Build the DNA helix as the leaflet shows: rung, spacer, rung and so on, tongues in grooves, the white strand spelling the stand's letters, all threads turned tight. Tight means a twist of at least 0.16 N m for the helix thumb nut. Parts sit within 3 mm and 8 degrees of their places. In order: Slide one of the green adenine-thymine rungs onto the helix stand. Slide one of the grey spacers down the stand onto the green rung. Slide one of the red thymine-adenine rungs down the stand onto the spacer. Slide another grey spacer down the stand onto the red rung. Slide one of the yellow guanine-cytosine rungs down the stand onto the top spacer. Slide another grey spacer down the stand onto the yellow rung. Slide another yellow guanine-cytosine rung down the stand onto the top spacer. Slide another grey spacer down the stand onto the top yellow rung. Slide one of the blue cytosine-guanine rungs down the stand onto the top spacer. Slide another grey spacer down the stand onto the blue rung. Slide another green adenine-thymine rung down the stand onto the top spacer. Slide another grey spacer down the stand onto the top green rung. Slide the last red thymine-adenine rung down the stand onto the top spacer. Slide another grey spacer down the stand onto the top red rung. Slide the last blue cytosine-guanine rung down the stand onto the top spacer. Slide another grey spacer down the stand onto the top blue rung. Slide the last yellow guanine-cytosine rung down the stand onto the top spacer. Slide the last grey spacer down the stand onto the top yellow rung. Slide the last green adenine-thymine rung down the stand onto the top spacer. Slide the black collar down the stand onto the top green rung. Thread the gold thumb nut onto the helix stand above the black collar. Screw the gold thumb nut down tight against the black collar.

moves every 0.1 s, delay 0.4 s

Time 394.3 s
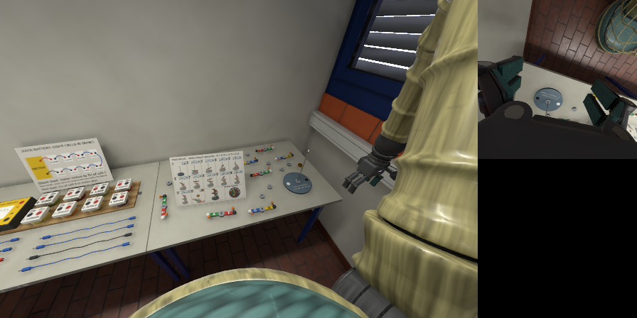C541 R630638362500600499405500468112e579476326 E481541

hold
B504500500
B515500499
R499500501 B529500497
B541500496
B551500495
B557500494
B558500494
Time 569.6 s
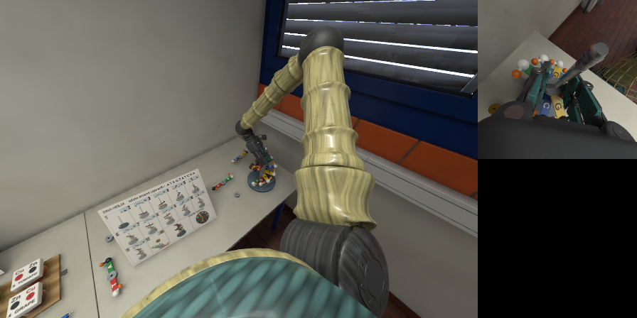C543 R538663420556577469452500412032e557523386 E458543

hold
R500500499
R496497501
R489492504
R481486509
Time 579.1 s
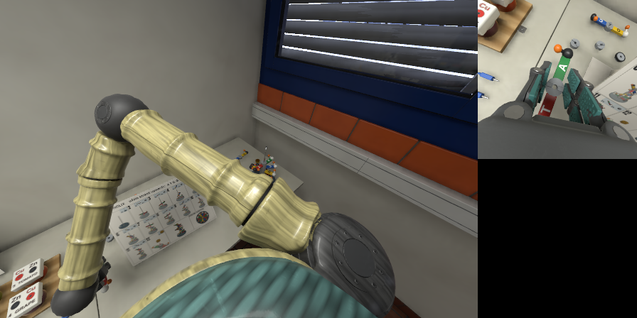C543 R364680292452577542566500575033e429550339 E458543

R509463507501520499500e506480496
R512465509500520500500e508481499
R514466511500520500500e510482501
R516468513501519500500e511483503
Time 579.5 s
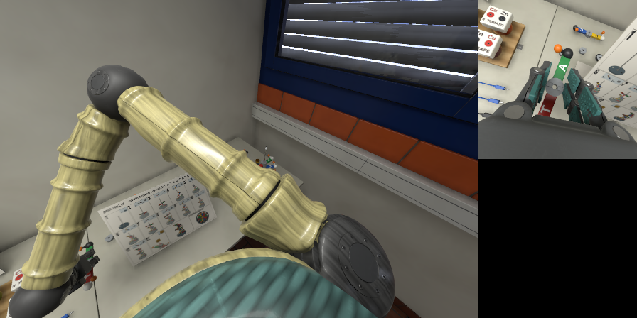C543 R366658293462577551580500560033e435533339 E458543

R519470515501519500500e513484505
R521472517500520500500e514484507
R524475518500520499500e515486509
R526477520500520499500e516487510
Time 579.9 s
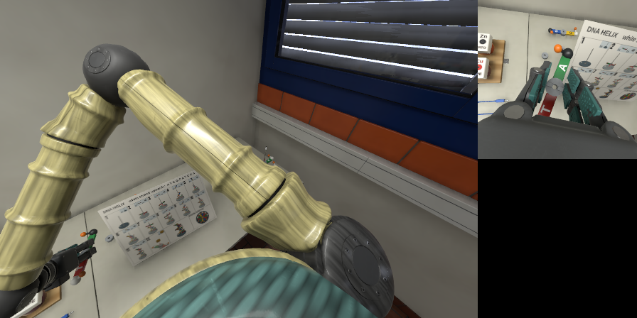C543 R372643297477577560594500535033e440525340 E458543

R527480520500520499500e517489512
R527481521501520500500e518490513
R529482521501520499500e519490513
R529485522500520499500e521491514
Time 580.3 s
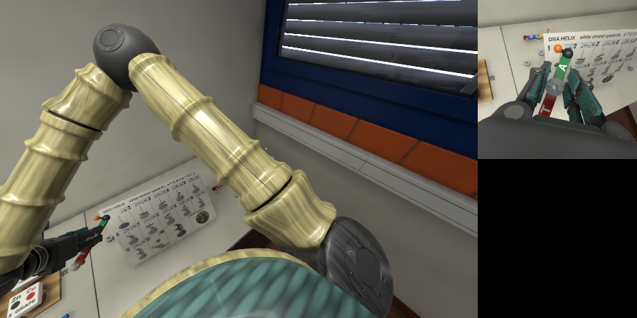C543 R380633304493577563599501511033e445520343 E458543

R529487523500520500500e522492516
R530488523500520499500e522493516
R531488523500520499500e524494517
R531490523501520499500e525495517
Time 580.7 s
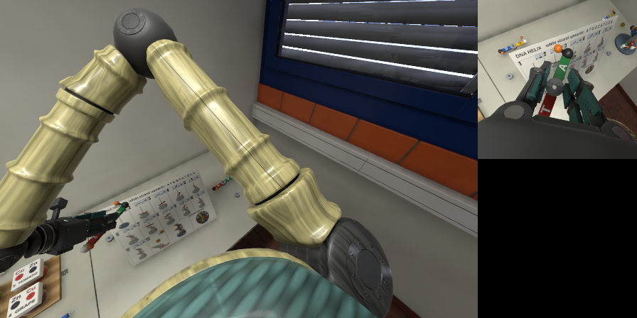C543 R394624314514577562598500478033e456514350 E458543

R531491523501519500500e526496517
R531492523500519499500e527496517
R531493523500520499500e528497517
R531493523500520500500e531497518
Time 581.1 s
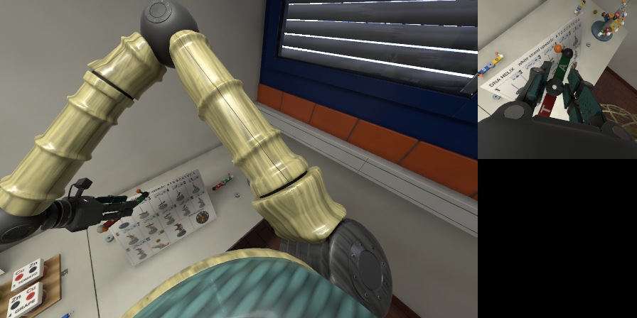C543 R407619324531577556587500451033e467511357 E458543

R531494523500520500500e532498518
R531495523500520499500e532499517
R531496523500519499500e532500516
R531496523500519499500e535500516
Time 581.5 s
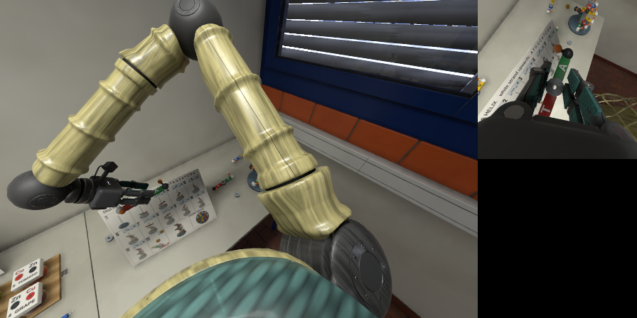C543 R421616333545577545570501429033e480509365 E458543

R531496522500519500500e536500515
R531496522500519500500e537501514
R531497522500519499500e537502513
R530497522500519499500e538503512
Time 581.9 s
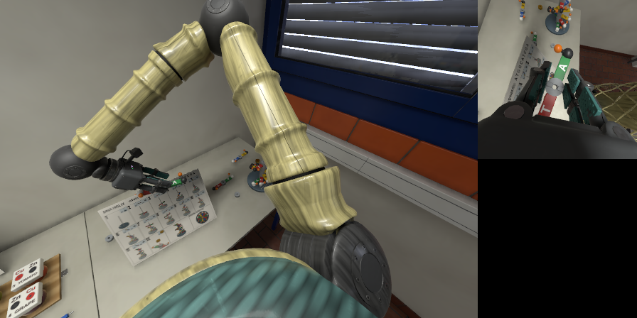C543 R433614342555577532550500413033e491509370 E458543

R530497523501519500500e540504511
R530498523501519500500e540505510
R531499522500519499500e541505509
R530499522500518499500e541506508
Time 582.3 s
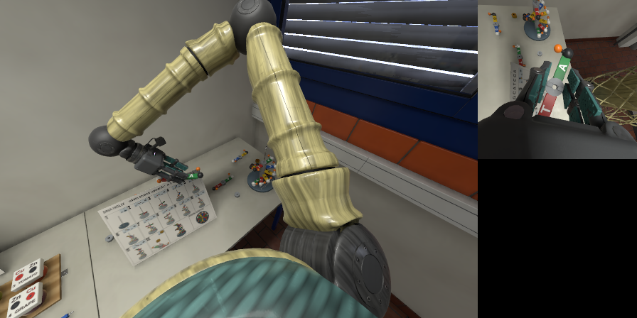C543 R448613353563577512519500402033e512509378 E458543

R530499522500518500500e542507507
R530499522500519500500e543508505
R530499522500519500500e543510504
R530501522500518500500e542510502
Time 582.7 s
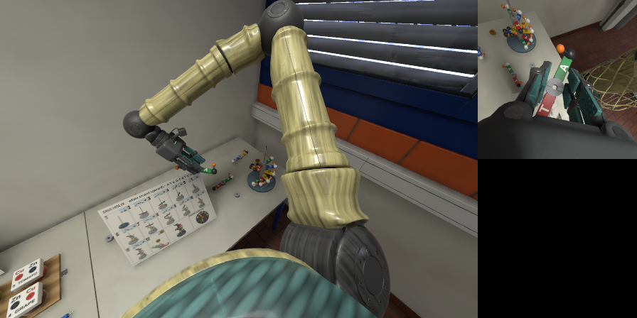C543 R460612361564577496494500400033e525511381 E458543

R530501522500518499500e542510501
R530501522500519499500e541512500
R530501522501519500500e542512498
R530501523501518500500e542514497
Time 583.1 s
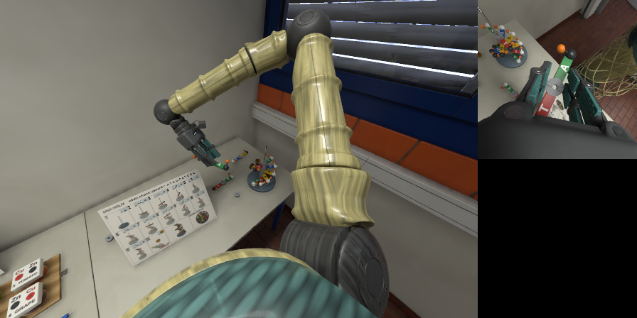C543 R475612372559577476463499407033e549516384 E458543

R529501522500518499500e540516497
R529502522500518499500
R529503522500518500500
R529502522500519500500
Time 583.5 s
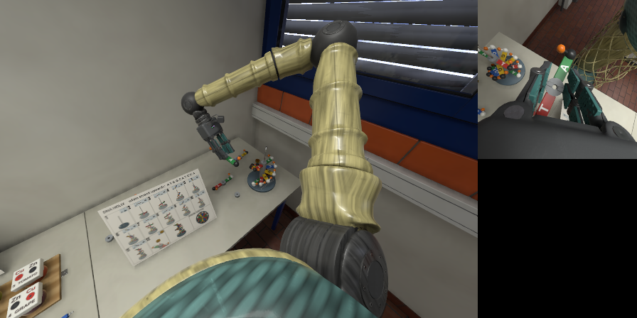C543 R488613382550577460438500422033e568522383 E458543

R530502522500519500500e538521492
R529504522500518499500e537524492
R529505522500518499500
R529504522500518499500
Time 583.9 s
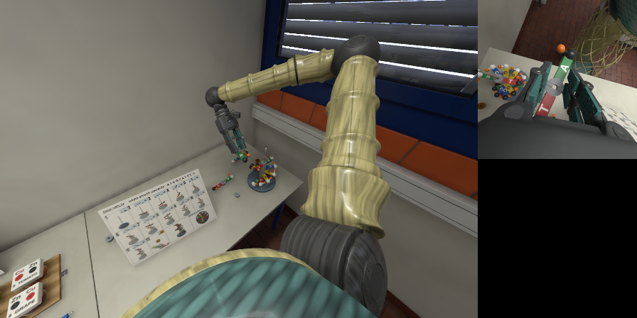C543 R501614392536577447418499443033e585529380 E458543

R529505521501518500500
R529506521501519500500e533529488
R529506522500519500500e531531488
R529508522500518500500e527532489
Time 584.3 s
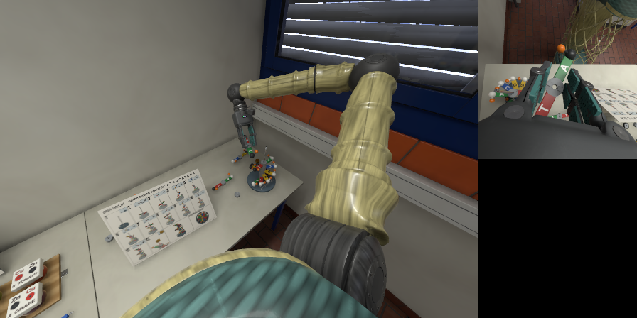C543 R514616402520576439405500468033e601539376 E458543

R528510522500517499500e524531489
R524511519500514499500e519530491
R520511515500509499500e513521493
R514511510501504499500
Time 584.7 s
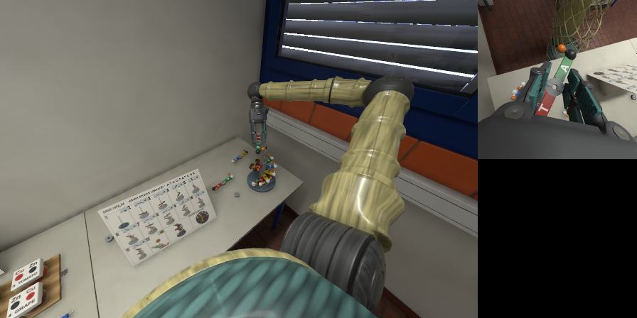C543 R527620412502577436400499497032e615553370 E458543

R507509505
R501506500500500500500
R498503498
hold
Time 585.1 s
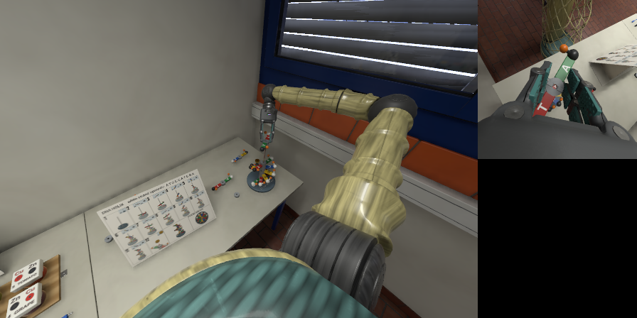C543 R535625418492576436401500512032e619562367 E458543

hold
R495498495
hold
hold
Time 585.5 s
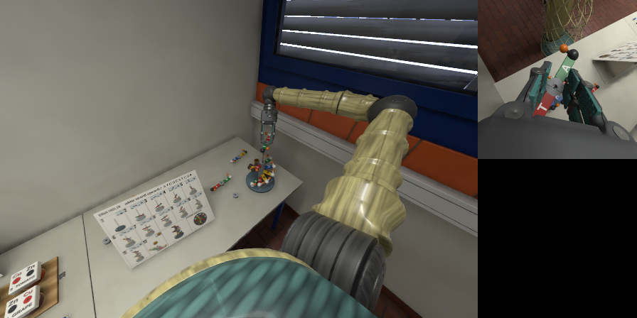C544 R534628416492576436401500512032e615562363 E458543

hold
hold
hold
R499501498
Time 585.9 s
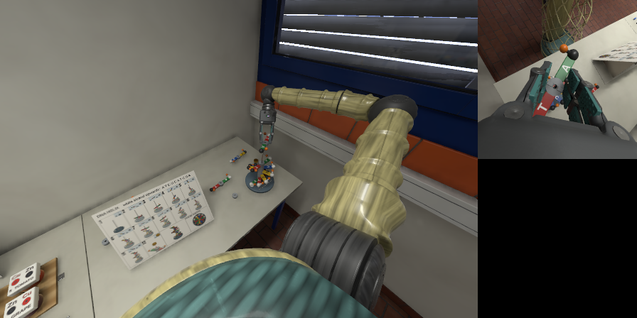C544 R532628415492576436401500512032e614562362 E458543

R498501497
hold
hold
hold
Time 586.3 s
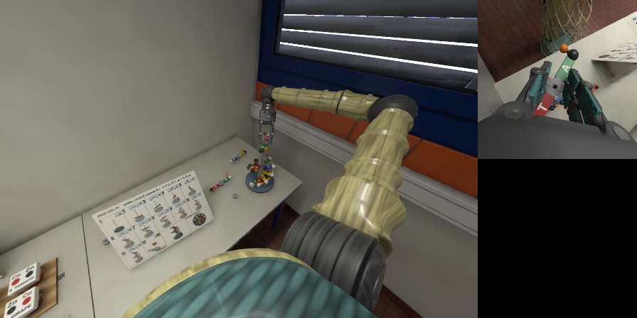C544 R532627415492576436401500512032e615562362 E458543

R500502500
hold
R501502500
R501502500
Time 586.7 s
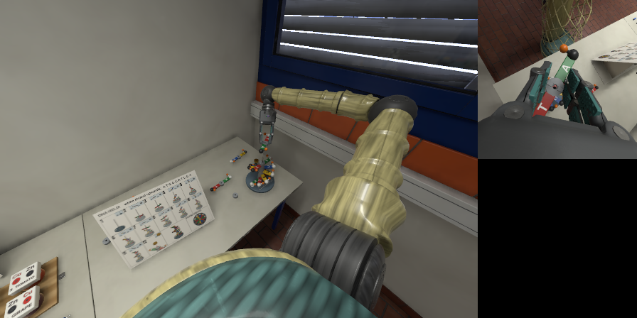C544 R532627415492576436401500512032e616562363 E458543

hold
R500502499
hold
hold
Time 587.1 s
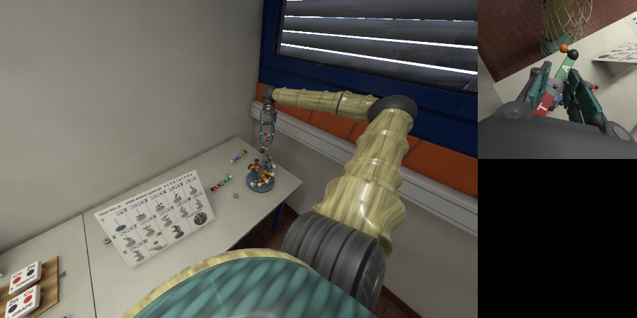C544 R534628416492576436401500512032e617562364 E458543

R500501500
hold
hold
hold
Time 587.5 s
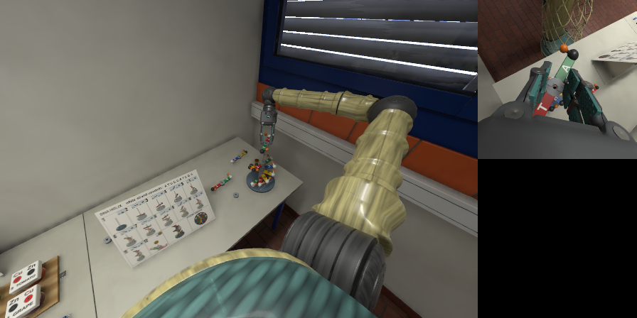C543 R535628417492576436401500512032e618563365 E458543

hold
R500500499
R501500499
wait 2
R499500499
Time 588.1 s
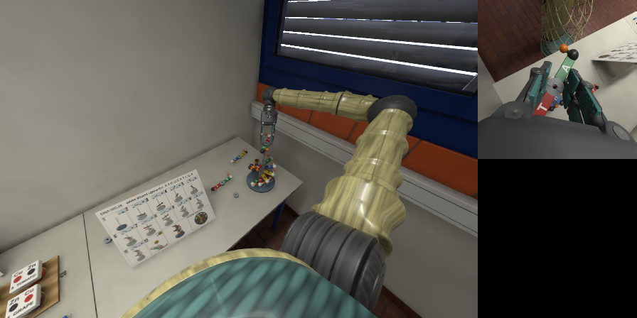C543 R535628417492576436401500512032e618563365 E458543

hold
hold
R497500498501495500500
R496500499501490500500
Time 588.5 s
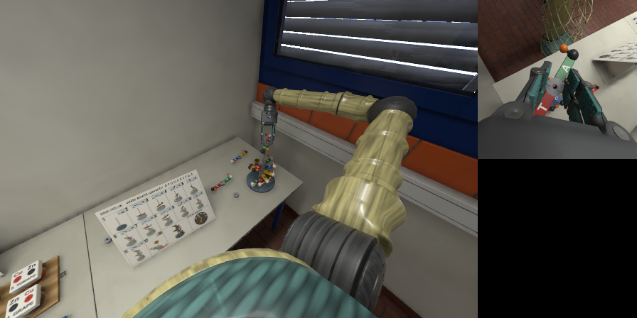C543 R535628417492576436401500512032e618563365 E458543

R496500499500490499500
R496499498500494499500
R497498497500497500500
R498499497501498500500
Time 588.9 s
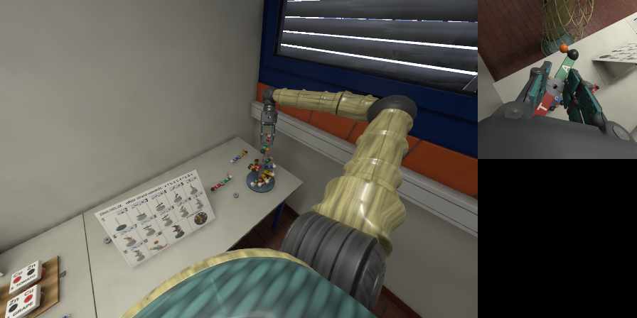C543 R534629417495577436400499507032e614559366 E458543

hold
R499500500500499500500
hold
hold
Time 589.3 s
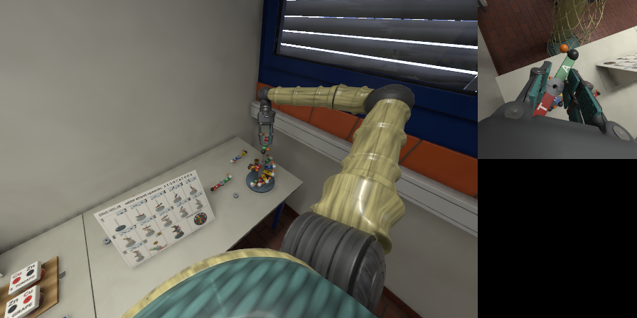C544 R533628416501576436400500498032e611555367 E458543

hold
hold
hold
R501502500
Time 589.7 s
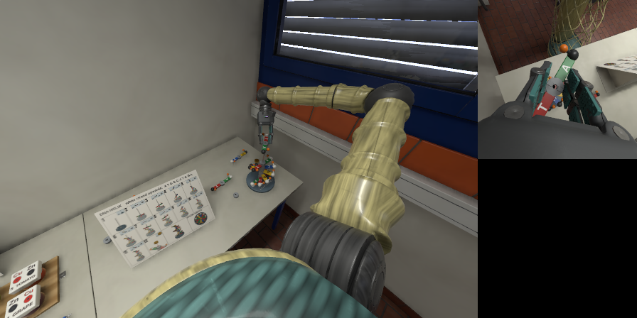C543 R534628417502577436400500497032e612555368 E458543

hold
R501501500
hold
hold
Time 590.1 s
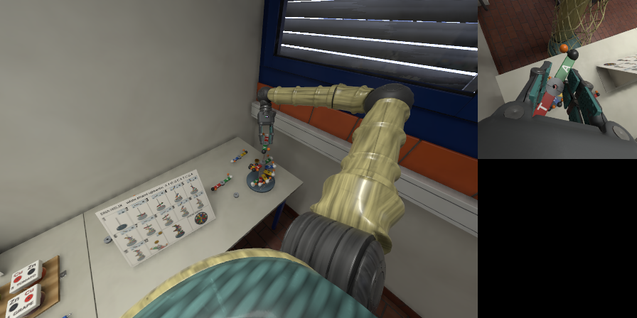C543 R535628418502577436400500497032e613555369 E458543

hold
R499502499
R499503498
R499504498
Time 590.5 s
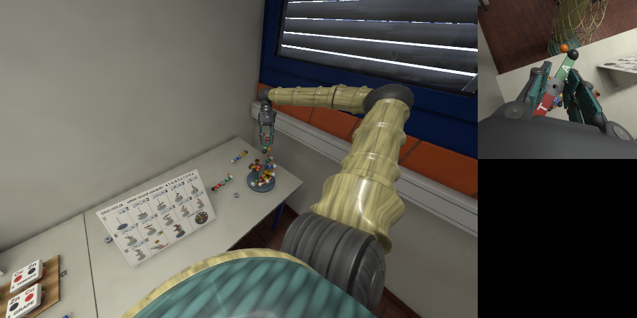C543 R536628418502577436400500497032e614555369 E458543

R499505498
R499505498
R499505499
R499505499
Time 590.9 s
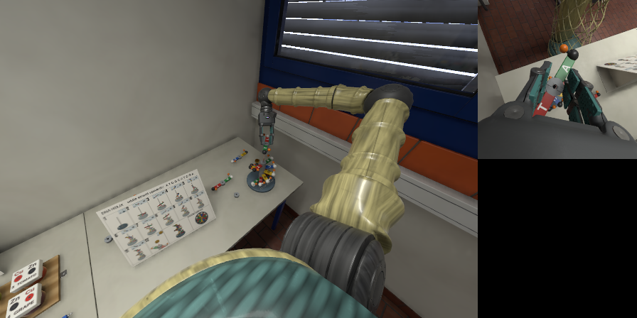C543 R536629418502577436400500497032e614555370 E458543

R500504499
R500503499
hold
hold
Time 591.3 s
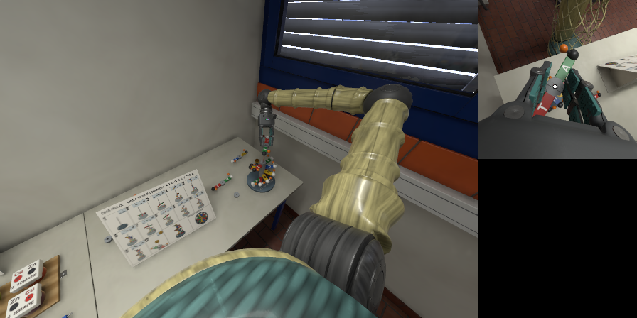C543 R535632418502576436400500497032e613555370 E458543

hold
hold
hold
R499499499
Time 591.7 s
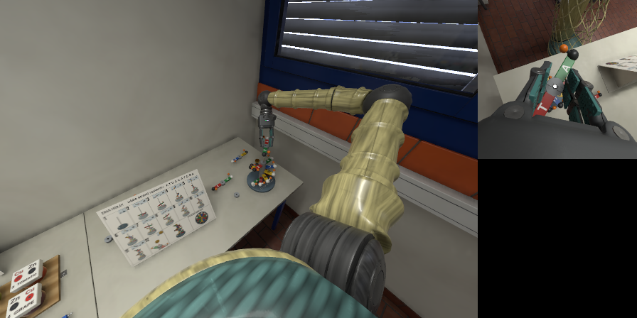C543 R536633418502577436400500497032e613556370 E458543

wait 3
R499503499
R499506499
R499508499
R499509499
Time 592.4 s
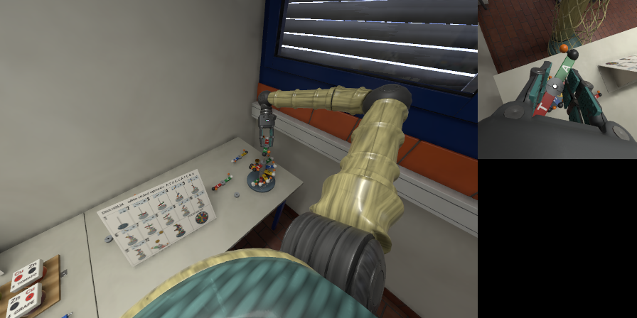C543 R536632419502577436400500497032e614556370 E458543

R499511499e499505502
R499515499
R500520499
R499524499
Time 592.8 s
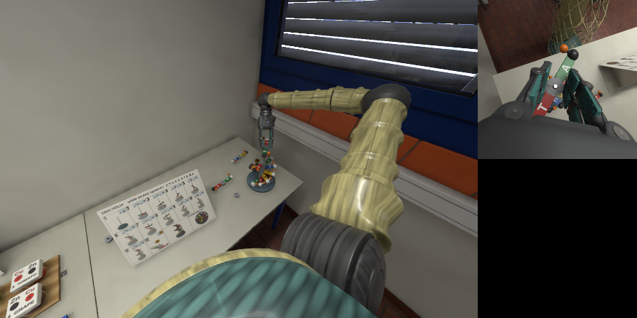C543 R536635418502577436400500497032e612555371 E458543

R499528499
R499530500
R500527500e492504506
R500522500e495505504
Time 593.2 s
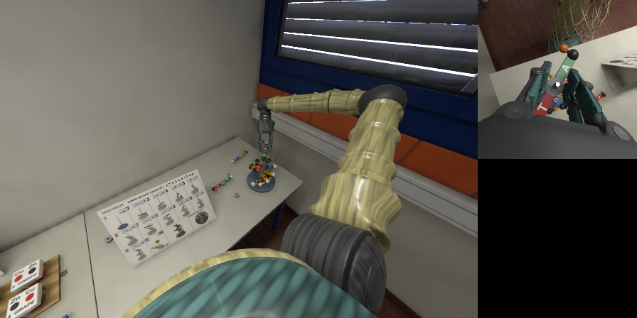C543 R536642418502576436400500497032e611556372 E458543

R499515499e496506504
R499510500e496502503
R500507500
R500504500
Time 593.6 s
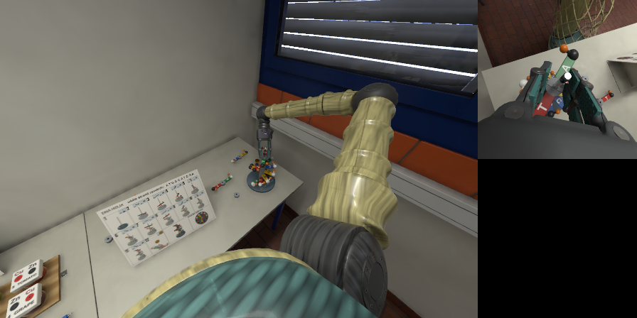C543 R536655418502576435400500497032e606557375 E458543

R499502500
R499502500
hold
hold
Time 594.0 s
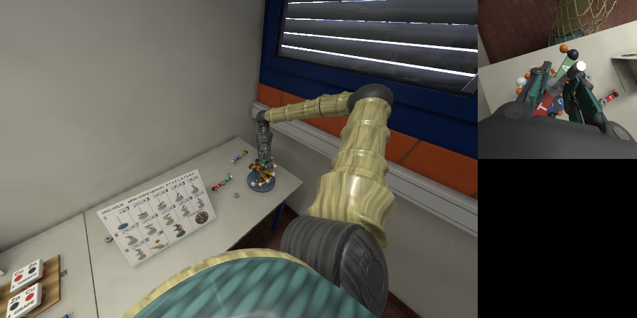C543 R536659418502577436400500497032e605557377 E458543

R500500500
hold
hold
hold
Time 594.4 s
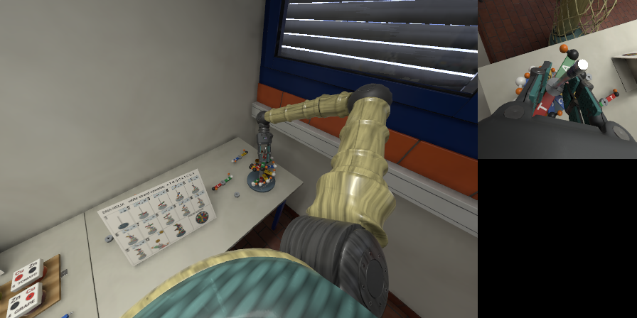C543 R537660419502577436400500497032e606557378 E458543

R499500500500500500514
hold
hold
hold
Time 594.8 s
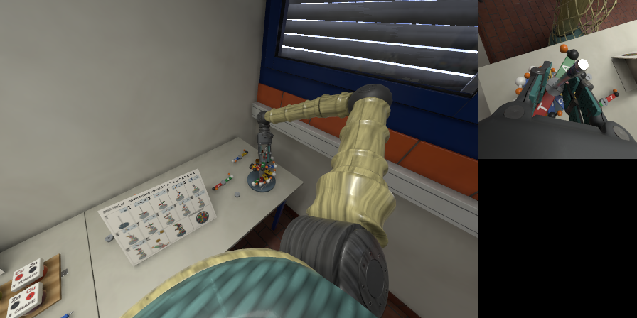C543 R537660419502577436400500497032e606557378 E458543

R500497501
R499492507
R498485516
R497478524
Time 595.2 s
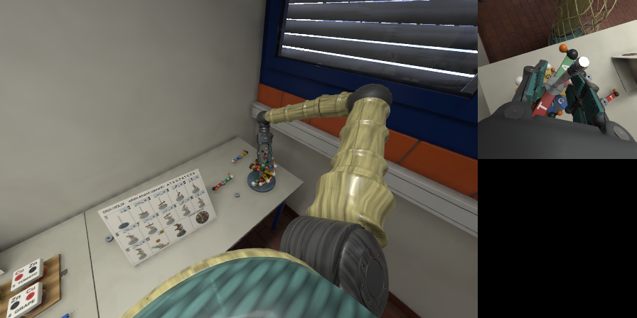C543 R537660419502577436400500497046e606557378 E458543

R495472529
R488468531
R477469528e467487514
R461477516e464490515
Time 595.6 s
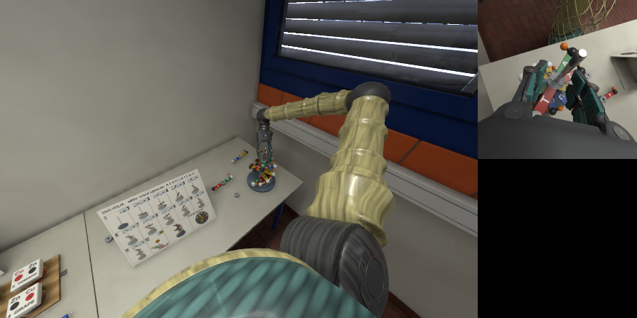C543 R536656424502577436400500497046e601554379 E458543

R450487502e463491514
R445495491e465495513
R444500484e469499511
R445503481e471501510
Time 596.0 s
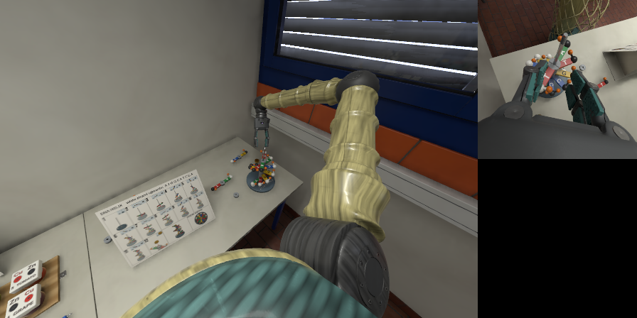C543 R528644436501577436400500497046e585547382 E458543

R446506480
R448509479
R450511478
R452512478500501501500e475508508
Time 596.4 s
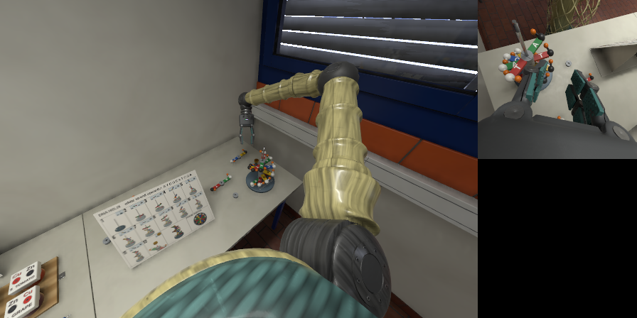C544 R504642432502577436400500497046e569543385 E458543

R454513480e475509507
R456514481e473507506
R457515482e471505505
R458516481e469506505
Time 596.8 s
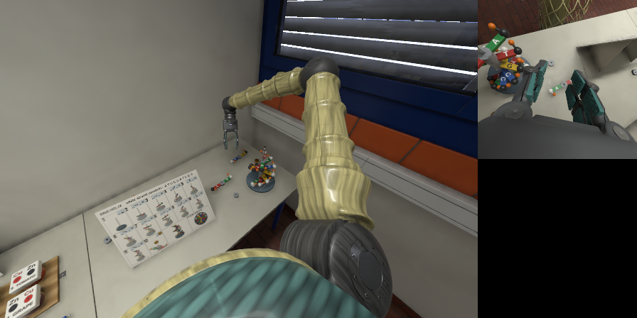C543 R483645425503577436400501497046e558542391 E458543

R455514478
R451512474
R451512473
R452512474e467508501
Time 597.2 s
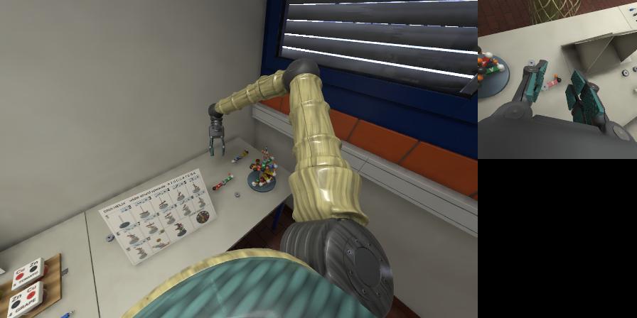C543 R465650418503577436400501497046e545544395 E458543

R454514475e467512501
R456515477500501501500
R456515476
R453514474
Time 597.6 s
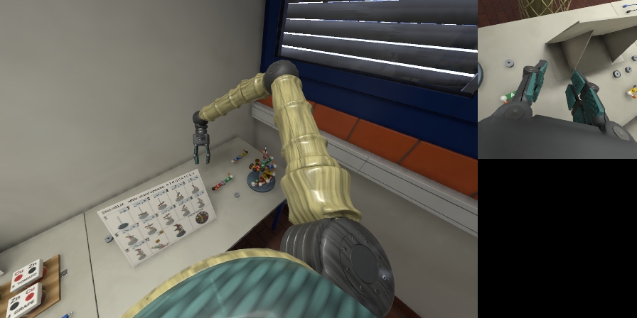C543 R445656407503577436400501497046e529546396 E458543

R453514474e463512495
R454515474e464514494
R455515475e463515493
R455516475e462515491
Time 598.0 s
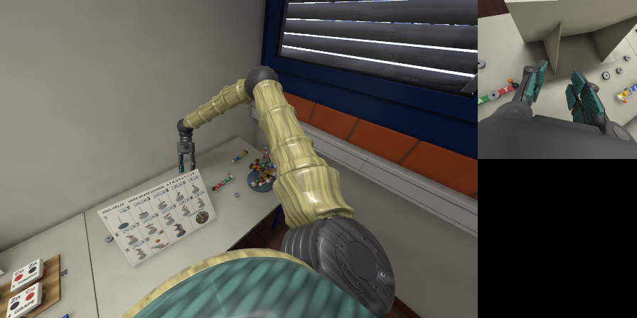C543 R424662397502576436400500497046e512550394 E458543

R455516474e462515489
R455516473500501500500e463518488
R455516474
R456516475
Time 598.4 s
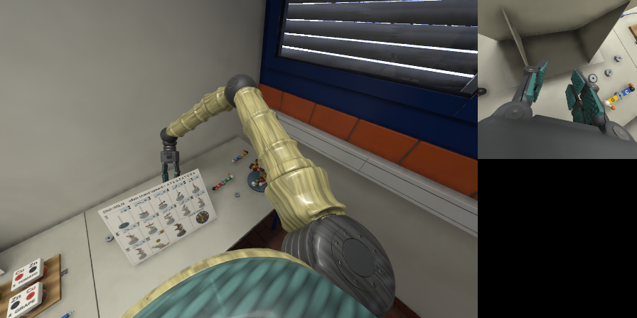C543 R404669386502577436400500497046e494557391 E458543

R456517474
R456518473
R456518473501501501500e465526481
R457519474
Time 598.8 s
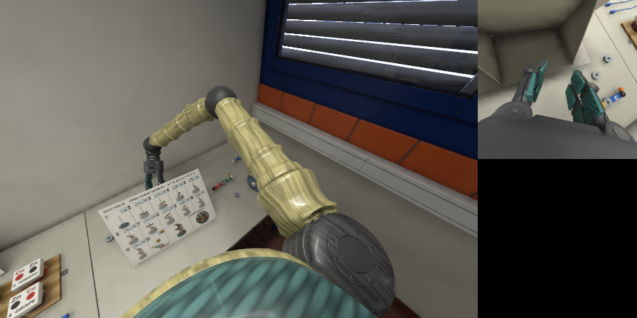C543 R387675376502576435400501498046e481563387 E458543

R460520476500501501500
R465519478
R473517482
R482514488
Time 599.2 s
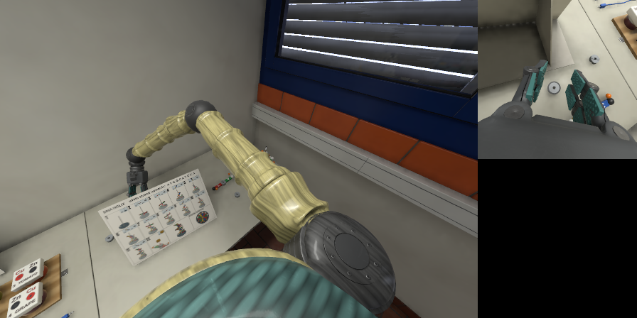C543 R365684364502577436400501498046e461576376 E458543

R490511493
R496507497
R498503498
hold
